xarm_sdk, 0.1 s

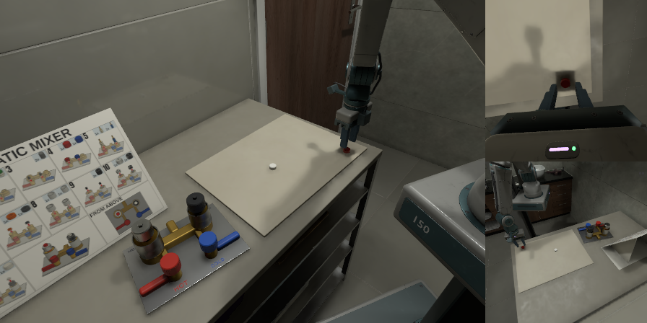R 31 -452 48, 0 -1 -100, -94 -34 0, 36. Base. Camera 542 142 571, -21 -76 -62, -94 32 -8
arm.set_servo_cartesian([31.4, -452.2, 48.1, -179.9, -0.4, -70.0])
arm.set_gripper_position(277)
base.move(0.0, 0.0, 0.0)

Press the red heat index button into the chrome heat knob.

arm.set_servo_cartesian([31.1, -452.0, 45.3, -180.1, -0.5, -70.0])
